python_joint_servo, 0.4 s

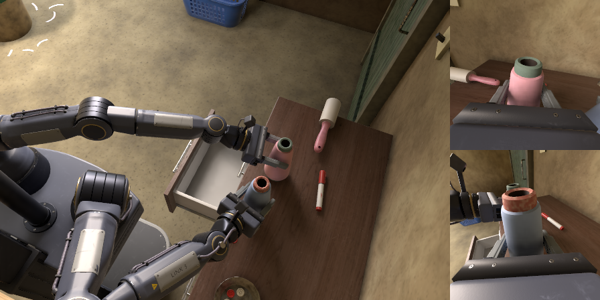R joints -22 -55 -85 126 -139 -13 -123, 250 -554 1015, 90 -25 -36, -27 -96 0, 67. L joints -61 99 -3 21 72 16 97, 396 -580 1019, 17 -95 -26, -98 -18 0, 61. Torso joints 542. Camera -133 -592 1879, 47 18 -86, 39 -92 3
right.servo_j([-0.386, -0.965, -1.492, 2.207, -2.430, -0.219, -2.146])
right.gripper.move(0.067)
left.servo_j([-1.065, 1.732, -0.044, 0.361, 1.254, 0.276, 1.698])
left.gripper.move(0.061)
torso.move(0.542)

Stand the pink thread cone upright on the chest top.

right.servo_j([-0.385, -0.965, -1.491, 2.208, -2.430, -0.220, -2.146])
right.gripper.move(0.057)
left.servo_j([-1.060, 1.740, -0.026, 0.361, 1.263, 0.271, 1.669])
left.gripper.move(0.051)
